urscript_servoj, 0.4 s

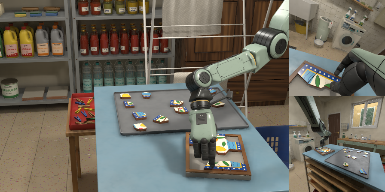R joints -57 36 47 36 -67 -54, 315 612 56, -18 -5 -98, -25 97 0, 9, tips 19 36 148, 21 77 150, 8 52 89, -14 49 80. Torso joints 798. Base. Camera 53 1732 758, 38 -84 -39, -91 -41 1
servoj([-1.0019, 0.6274, 0.8232, 0.6289, -1.1648, -0.9340])
rq_move(234)
set_thumb([0.019, 0.036, 0.148])
set_index([0.021, 0.077, 0.150])
set_middle([0.008, 0.052, 0.089])
set_ring([-0.014, 0.049, 0.080])
set_torso([0.798])
set_base([0.000, 0.000, 0.0000])

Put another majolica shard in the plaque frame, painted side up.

servoj([-0.9414, 0.5769, 0.9659, 0.6172, -1.2586, -0.8982])
rq_move(203)
set_thumb([0.020, 0.026, 0.149])
set_index([0.020, 0.086, 0.149])
set_middle([0.008, 0.052, 0.090])
